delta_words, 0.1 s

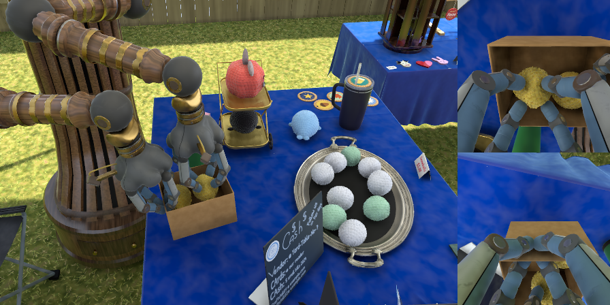R -160 697 655, 26 97 2, 44 -14 89, 5, tips 0 -12 179, 12 0 178, 0 12 179, -12 0 179. L -65 669 716, 11 99 -3, -46 3 -89, 38, tips 0 29 179, 30 0 179, 0 -28 179, -29 0 179. Camera 844, 0 63 77, 100 0 0

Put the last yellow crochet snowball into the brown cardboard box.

R right 0 tipaway 0 close 5t498509496i490505494m504489494r512493493 L down 23 near 1 tipaway 0 close 15t500498499i498500499m500503499r503500499
